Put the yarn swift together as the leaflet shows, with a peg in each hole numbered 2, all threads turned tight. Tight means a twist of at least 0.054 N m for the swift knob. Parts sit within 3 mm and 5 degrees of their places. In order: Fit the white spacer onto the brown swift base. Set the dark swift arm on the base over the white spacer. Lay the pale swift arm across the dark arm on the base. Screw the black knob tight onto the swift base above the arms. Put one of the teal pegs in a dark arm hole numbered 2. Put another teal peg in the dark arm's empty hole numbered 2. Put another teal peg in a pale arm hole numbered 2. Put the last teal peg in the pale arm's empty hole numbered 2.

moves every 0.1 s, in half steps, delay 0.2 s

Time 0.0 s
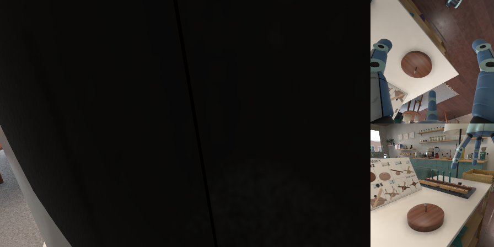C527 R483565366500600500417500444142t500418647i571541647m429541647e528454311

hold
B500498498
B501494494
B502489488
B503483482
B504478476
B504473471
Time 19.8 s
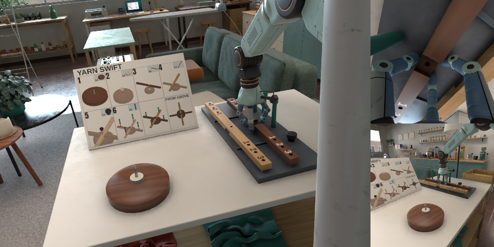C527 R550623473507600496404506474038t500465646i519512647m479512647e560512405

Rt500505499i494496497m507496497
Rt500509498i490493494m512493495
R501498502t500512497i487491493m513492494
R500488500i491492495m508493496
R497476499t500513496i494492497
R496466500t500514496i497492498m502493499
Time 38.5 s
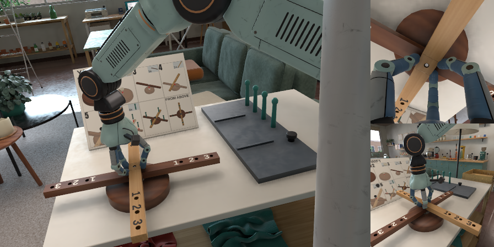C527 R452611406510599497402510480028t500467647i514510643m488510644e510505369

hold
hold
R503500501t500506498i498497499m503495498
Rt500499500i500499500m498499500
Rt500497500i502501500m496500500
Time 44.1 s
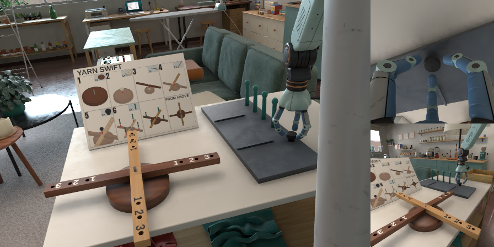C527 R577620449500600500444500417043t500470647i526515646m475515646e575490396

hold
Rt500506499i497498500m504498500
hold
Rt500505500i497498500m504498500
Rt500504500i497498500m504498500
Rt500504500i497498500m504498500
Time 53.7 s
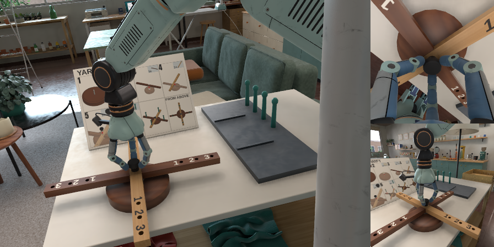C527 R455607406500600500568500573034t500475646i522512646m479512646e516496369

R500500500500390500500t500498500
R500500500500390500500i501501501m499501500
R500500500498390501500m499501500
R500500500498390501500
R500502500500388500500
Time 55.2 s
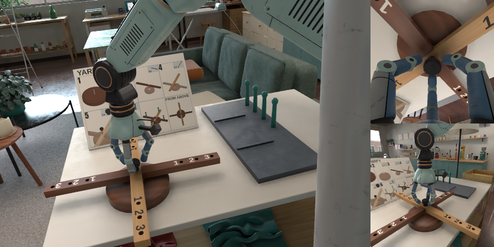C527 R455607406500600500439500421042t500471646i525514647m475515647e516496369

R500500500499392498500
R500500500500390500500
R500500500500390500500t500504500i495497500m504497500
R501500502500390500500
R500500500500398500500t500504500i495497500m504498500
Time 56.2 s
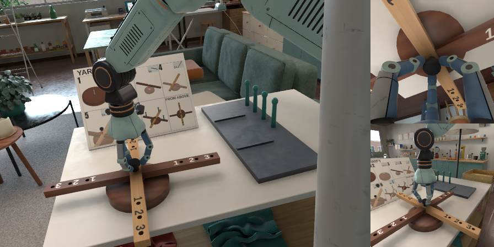C527 R455607406500600500569500428031t500476647i519511648m479512647e516496369

R500500500500546500500t500510496i487492493m513493494
R500500500500588500500
R500500500500606500500i488493494
R500500500500610500500
R500500500500610500500
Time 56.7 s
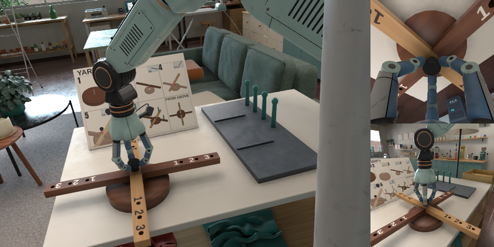C527 R455607406500600500512500401028t500478646i518511646m480511646e516496369

R500500500500610500500
R501500502500612500500
R501500502500610500500
R501500502500610500500
R501500502500610500500
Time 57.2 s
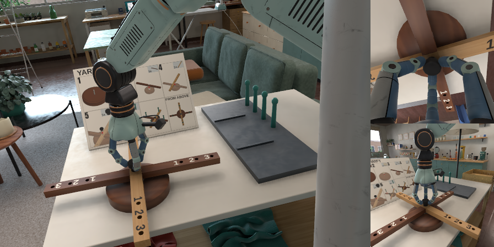C527 R455607406500600500427500432028t500478646i518511646m481512646e516496369

R501500502500610500500
R501500502500610500500
R501500502500608500500
R501500502500608500500
R503500501500608500500
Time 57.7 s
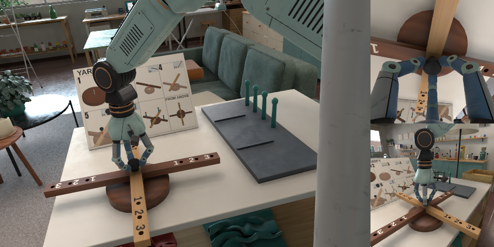C527 R455607406500600500404500529028t500478646i519511647m481512646e516496369

R503500501500608500500m510492495
R503500501500608500500
R503500501500610500500
R503500501500610500500
R502500499500612500500
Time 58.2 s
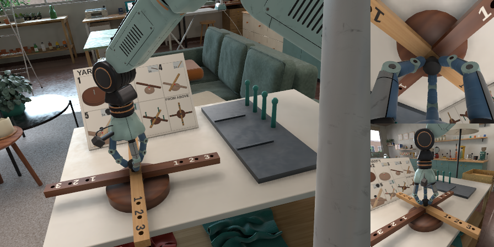C527 R455607406500600500476500597028t500478646i519510646m481511646e516496369

R502500499500612500500
R502500499500610500500t500506497i490495495m508494496
R502500499500608500500t500502499i496498499m503498499
R502500499500592500500t500499500i501501500m499501500
R500500500500516500500t500497500i503502500m497502500
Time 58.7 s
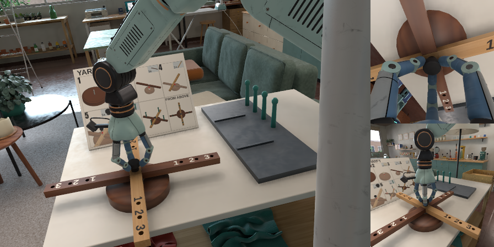C527 R455608406500600500572500569029t500477646i519510647m481511646e516496369

R500500500499434498500t500495500i504503500m496502500
R500500500499398498500t500495500i506503500m495503500
R500500500500390500500t500497500i504502500m497502500
R500500500500390500500
R500500500500392500500m499500500
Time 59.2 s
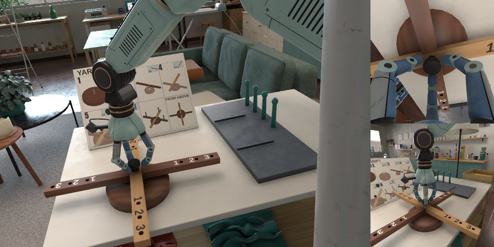C527 R455608406500600500532500595041t500471646i525514647m476514646e516496369

R500500500498392501500
R500500500498392501500
R500500500500390500500
R500500500500390500500
R500500500500390500500
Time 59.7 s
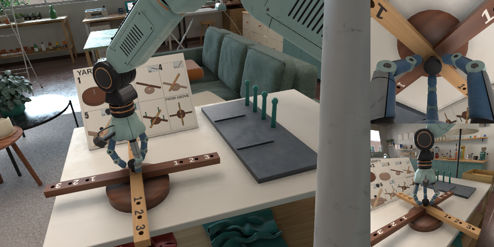C527 R455608406500600500435500576042t500471646i525514647m475514646e516496369

R500500500500392500500
R500500500500392500500
R500500500500390500500
R500500500500392500500
R499500498500390500500
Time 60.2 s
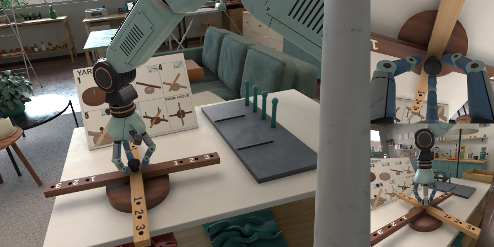C527 R455608406500600500404500472042t500471646i525514647m475514646e516496369

R499500498500390500500
R500500500500392500500
R500500500500392500500
R500500500500392500500
R500500500500390500500
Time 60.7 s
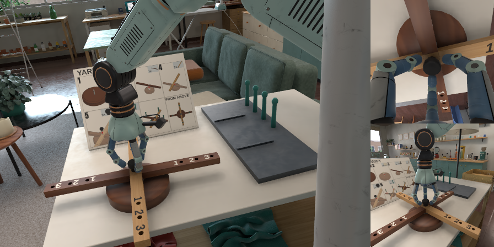C527 R455608406500600500476500403042t500471646i525514647m475514646e516496369

R500500500500392500500t500504500i495498500m504498500
R500500500500390500500
R500500500500398500500t500504500i495498500m504498500
R500500500500436500500t500504500i495497500m504498500
R500500500501478502500t500504500i495497500m504498500
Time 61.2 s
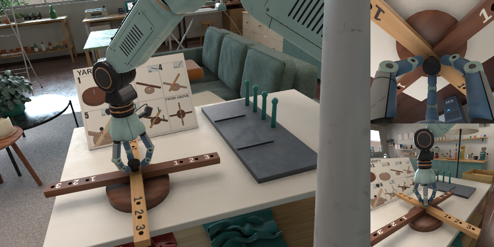C527 R455608406500600499562499422034t500475646i521512647m478513646e516496369

Rt500499500i498499500m504498500
Rt500502499i497498498m502499499
R500500500499508498500t500506498i492495496m506496497
R498500501500548500500t500508497i490494495m508495496
R498500501500588500500
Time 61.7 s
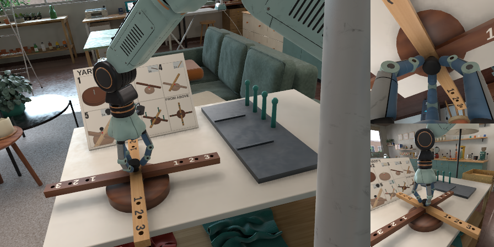C527 R455608406500600500564500423029t500477646i519511647m481511646e516496369

R500500500500604500500m508494496
R500500500500608500500t500508497i489493495m509493495
R500498500500610500500t500509497i488493494m510493495
R500500500500612500500i487492494m511493495
R500500500500610500500
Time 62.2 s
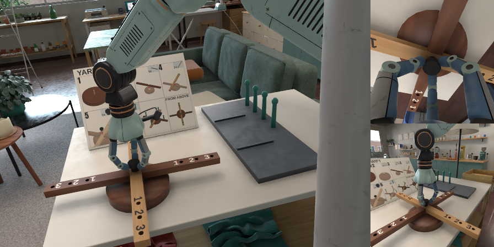C527 R455608406500600500481500402028t500477646i518511646m481511646e516496369

R500500500500610500500
R500500500499610498500i488492494
R500500500499610498500
R500500500500610500500
R502500499500608500500
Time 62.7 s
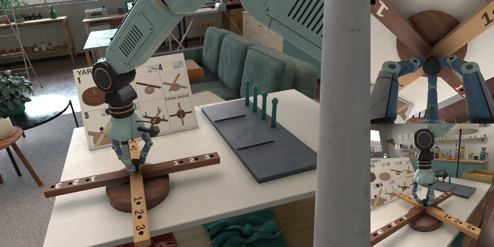C527 R454608406500600500402500478028t500477646i518511646m481511646e515496369

R502500499500608500500
R502500499500608500500
R502500499500610500500
R502500499500610500500
R502500499500608500500m511491494
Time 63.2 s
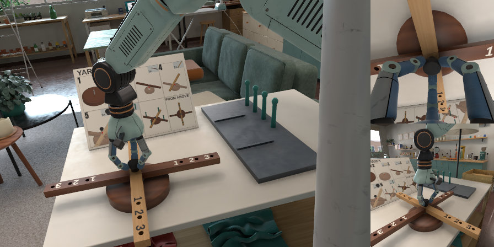C527 R454608406500600500425500566028t500478646i518511646m481512646e515496369

R502500499500610500500
R502500499500610500500
R502500499500610500500
R501500497500612500500
R501500497500610500500t500507497i491494496m508494496
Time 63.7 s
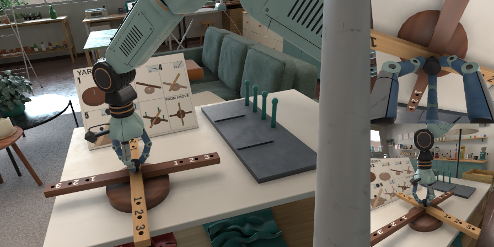C527 R455608406500600500528500596028t500478646i518511646m481511646e516496369

R501500497500610500500t500502499i497498499m503498499
R501500497500594500500t500499500i501501500m499500500
R499500498500516500500t500497500i502502500m497501500
R499500498500434500500t500495500i503502500m495502500
R500500500500396500500t500494500i505503499m495502500
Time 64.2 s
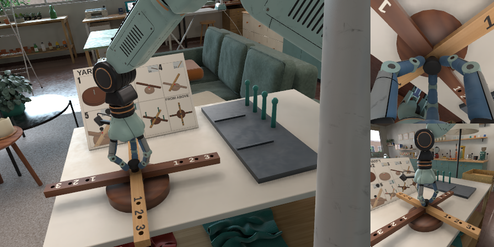C527 R455608406500600500574500567033t500475646i521513647m480512646e516496369

R500500500500392500500t500497500
R500500500500392500500i503501500
R500500500500390500500
R500500500500388500500
R500500500500390500500
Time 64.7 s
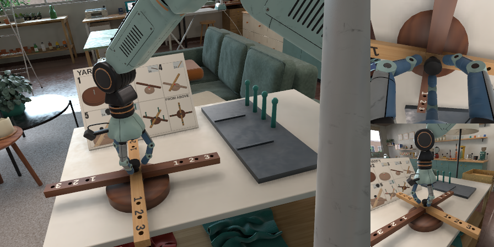C527 R455608406500600500492500600042t500471646i525515646m475514646e516496369

R500500500500392500500
R500500500500390500500
R500500500500390500500
R500500500499390498500
R500500500499390498500
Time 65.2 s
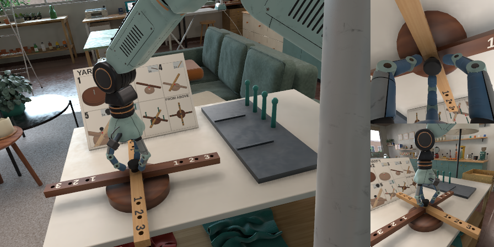C527 R455608406500600500406500533042t500471646i526515647m475514646e516496369

R500500500500390500500
R500500500500390500500
R500500500500390500500
R498500501500390500500
R500500500500392500500
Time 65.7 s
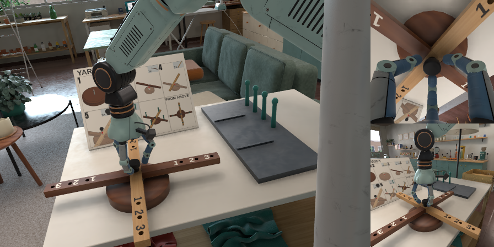C527 R455608406500600500418500443042t500471646i526515647m475514646e515496369

R500500500500392500500
R500500500500392500500
R500500500500388500500
R500500500500390500500t500505500i496497500m504498500
R500500500500394500500
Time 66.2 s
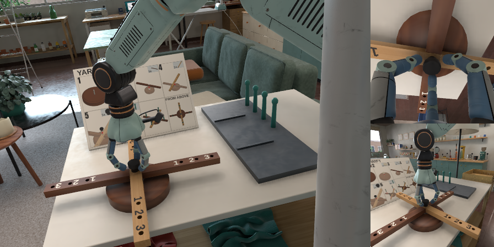C527 R455608406500600500508500400042t500471646i526515647m475514646e515496369

R500500500500398500500t500505500i495497500m504498500
R500500500500436500500t500505500i495498500m504498500
Rt500499500i495498500m504498500
Rt500499500i498499500m504497500
Rt500504499i496497498m503498499
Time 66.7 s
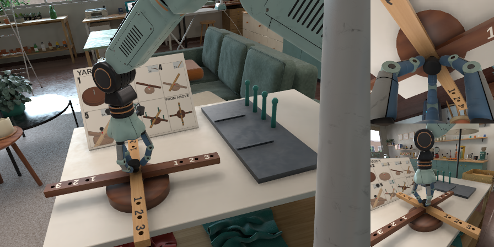C527 R455608406500600500570500428031t500476647i520512647m480512647e515496369

R500500500500508500500t500509497i491495496m507496496
R500500500500546500500t500512496i487493494m512493494
R500500500500588500500i487493494
R500500500500606500500
R500500500500608500500
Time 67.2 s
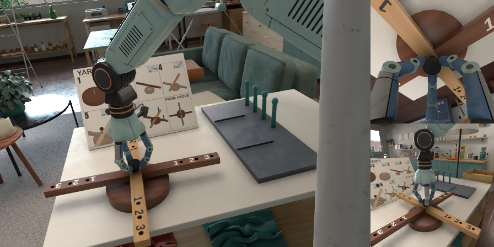C527 R455608406500600500541500409028t500478647i519511647m481511646e515496369

R500500500500610500500
R500500500500610500500
R500500500500610500500
R502500499500612500500
R502500499500610500500
